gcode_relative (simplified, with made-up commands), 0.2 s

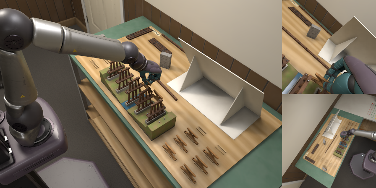R 541 -72 162, -4 -1 -100, 100 6 -4, 1, tips 15 39 125, 22 56 125, 5 55 124, -10 40 66, -21 39 59. Base. Camera 115 -631 861, 38 55 -74, 82 -58 0

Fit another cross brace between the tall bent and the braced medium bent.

G91 G1 X0.2 Y-0.1 Z-4.1 A0.0 B0.0 C0.0 S0.0
